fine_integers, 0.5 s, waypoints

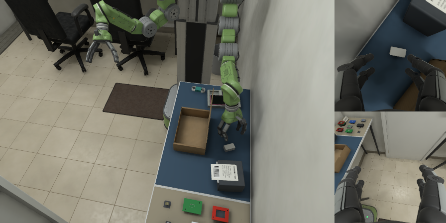R 515 -398 289, 72 13 -68, 18 -98 0, 126, tips 18 -74 147, 18 74 147, -18 74 147, -18 -74 147. L 687 309 78, 27 18 -95, 62 -79 2, 74, tips 19 45 146, 18 -45 146, -18 -45 147, -18 45 147. Base. Camera 1382 196 1091, -59 -18 -79, -24 97 -5
51528,-39845,28917,-28085,-2477,-12173,12610,1844,-7389,14665,1842,7375,14669,-1842,7376,14669,-1842,-7375,14669,68710,30888,7810,-28492,-9861,-4852,7436,1852,4547,14632,1842,-4490,14645,-1842,-4534,14658,-1842,4531,14665,0,0,0

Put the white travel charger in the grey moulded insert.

51503,-39844,28920,-28093,-2494,-12172,12610,1844,-7381,14669,1842,7362,14675,-1842,7362,14675,-1842,-7362,14675,74198,31523,7646,-29031,-7310,-5699,7435,1852,4535,14636,1842,-4461,14644,-1842,-4605,14655,-1842,4564,14665,-1,10,-4
